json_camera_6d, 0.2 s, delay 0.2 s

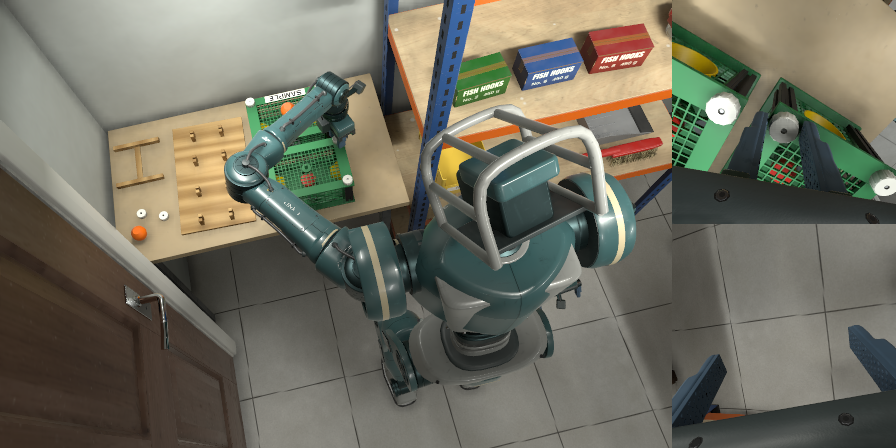R 682 233 1786, 36 56 75, -91 38 16, 110. L 3 -221 1493, 5 39 92, 52 77 -36, 30. Base. Camera 2205, -5 -39 -92
{"right": {"position": [0.682, 0.233, 1.786], "rotation": [0.193, 0.737, -0.648, -0.913, 0.376, 0.156], "gripper": 0.110}, "left": {"position": [0.003, -0.221, 1.493], "rotation": [0.851, -0.501, 0.161, 0.523, 0.774, -0.357], "gripper": 0.030}, "base": [0.000, 0.000, 0.000]}

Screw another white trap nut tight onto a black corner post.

{"right": {"position": [0.682, 0.233, 1.786], "rotation": [0.193, 0.737, -0.648, -0.913, 0.376, 0.156], "gripper": 0.110}, "left": {"position": [0.002, -0.222, 1.493], "rotation": [0.913, 0.352, -0.205, -0.403, 0.851, -0.336], "gripper": 0.021}, "base": [0.000, 0.000, 0.000]}
